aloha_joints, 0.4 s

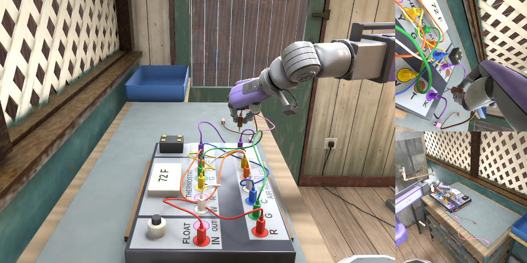R joints -18 91 61 -46 -71 23, 660 48 160, -9 -56 -82, 99 -16 0, 0, tips 16 40 122, 16 63 122, 7 32 71, -8 29 64, -17 31 57. Torso joints 686. Base. Camera 790 829 467, -2 -92 -40, -100 2 0
[-0.310, 1.585, 0.061, -0.800, -1.243, 0.396, 0.00, 0.016, 0.040, 0.122, 0.016, 0.063, 0.122, 0.007, 0.032, 0.071, -0.008, 0.029, 0.064, -0.017, 0.031, 0.057, 0.686, 0.000, 0.000, 0.000]

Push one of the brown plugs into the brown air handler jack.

[-0.403, 1.496, 0.086, -0.978, -1.354, 0.474, 0.00, 0.018, 0.053, 0.117, 0.016, 0.053, 0.120, 0.007, 0.032, 0.070, -0.008, 0.029, 0.063, -0.016, 0.031, 0.058, 0.686, 0.000, 0.000, 0.000]
